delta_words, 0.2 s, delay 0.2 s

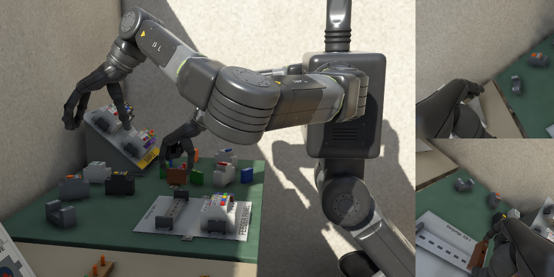R -84 342 1066, -1 100 0, -98 -1 18, 32, tips 15 13 124, 15 77 125, 6 44 64, -10 41 57, -22 41 52. L -228 174 852, 0 100 0, 99 0 -16, 96, tips 15 12 123, 21 -106 124, 4 -106 125, -13 -107 122, -28 -104 102. Base. Camera 458, 0 23 97, 100 -1 0

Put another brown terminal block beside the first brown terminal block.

R right 100 up 7 near 36 ccw 1 close 14t501516498i501485497m500502499r500502498l500500500 L right 0 B500500500
